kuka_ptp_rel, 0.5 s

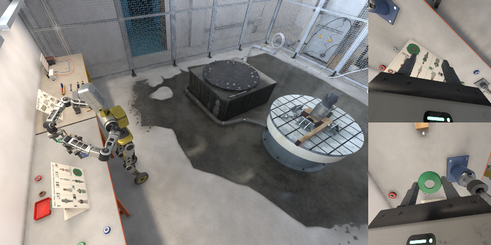R joints 112 28 -112 83 -69 82 -37, 504 -140 227, 0 1 -100, -100 6 0, 57. L joints 115 58 -85 106 111 -110 -112, 386 258 345, 1 -1 -100, -26 97 -1, 65. Torso joints 477. Base. Camera 161 1389 1570, -42 -54 -73, -80 60 1

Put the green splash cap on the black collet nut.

R: PTP_REL {A1 10.88, A2 2.01, A3 4.59, A4 10.00, A5 7.45, A6 7.09, A7 8.81}
R: GRIP(47.2)
L: PTP_REL {A1 -0.10, A2 0.01, A3 -0.06, A4 0.10, A5 -0.08, A6 0.13, A7 0.04}
SET_torso({t1 1.1})
